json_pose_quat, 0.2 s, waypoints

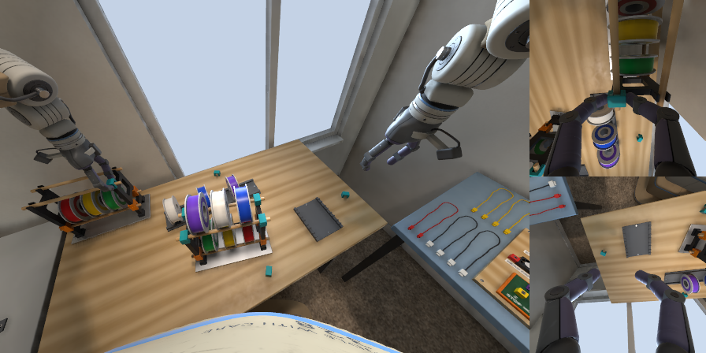R 423 -272 1095, 17 0 -98, -28 96 -5, 52, tips 0 -34 146, 0 34 147. L 436 491 980, -2 0 -100, 90 44 -2, 21, tips 0 18 145, 0 -20 146. Base. Camera 98 3 1397, 67 2 -74, 3 -100 0
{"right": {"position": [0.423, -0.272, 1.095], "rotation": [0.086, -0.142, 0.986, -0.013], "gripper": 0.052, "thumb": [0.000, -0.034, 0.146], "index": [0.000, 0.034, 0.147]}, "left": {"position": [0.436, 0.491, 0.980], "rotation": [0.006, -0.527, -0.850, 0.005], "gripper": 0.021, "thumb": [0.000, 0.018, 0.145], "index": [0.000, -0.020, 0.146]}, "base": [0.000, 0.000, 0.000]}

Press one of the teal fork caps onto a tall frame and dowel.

{"right": {"position": [0.440, -0.279, 1.064], "rotation": [0.102, -0.116, 0.988, -0.018]}, "left": {"gripper": 0.027, "thumb": [0.000, 0.022, 0.145], "index": [0.000, -0.023, 0.146]}}
